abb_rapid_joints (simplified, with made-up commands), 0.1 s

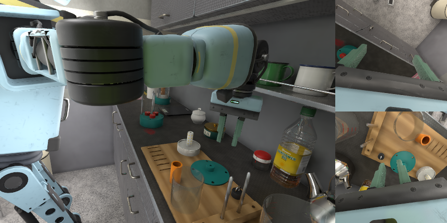R joints 107 90 -90 90 91 -94 -23, 356 -615 200, 0 1 -100, -38 93 1, 27. L joints 117 48 -83 131 -70 97 -95, 309 179 288, 0 0 -100, 0 100 0, 110. Torso joints 500. Base. Camera -44 -810 402, 64 70 -32, 75 -66 8
T_ROB_R: MoveAbsJ [106.8,90.1,-90.4,89.6,90.6,-94.3,-22.8], v10, fine, tool0;
T_ROB_R: g_MoveTo 26.9;
T_ROB_L: MoveAbsJ [116.9,48.2,-82.8,131.3,-70.2,96.8,-95.0], v10, fine, tool0;
T_ROB_L: g_MoveTo 110.0;
Set_torso [499.6];
Set_base [0.0,0.0,0.0];

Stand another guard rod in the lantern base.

T_ROB_R: MoveAbsJ [105.5,90.2,-89.0,79.0,89.4,-94.5,-26.0], v500, fine, tool0;
Set_base [0.1,0.0,0.0];
